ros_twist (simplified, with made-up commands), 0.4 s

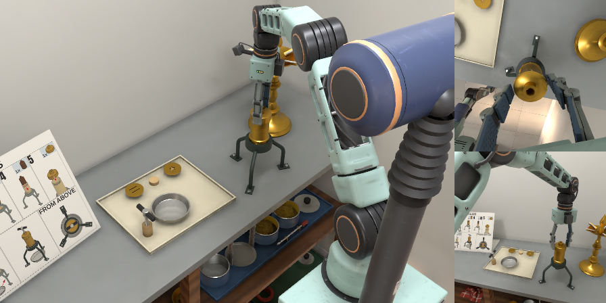R 563 -247 231, -1 0 -100, 52 -86 0, 69. Base. Camera -318 709 1145, 56 -53 -64, -67 -74 2

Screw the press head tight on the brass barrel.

twist: {linear: {x: 0.000, y: 0.000, z: 0.000}, angular: {x: 0.01, y: -0.01, z: 1.78}}
gripper: {position: 0.048}
cmd_vel: {linear: {x: 0.000, y: 0.000}, angular: {z: 0.000}}
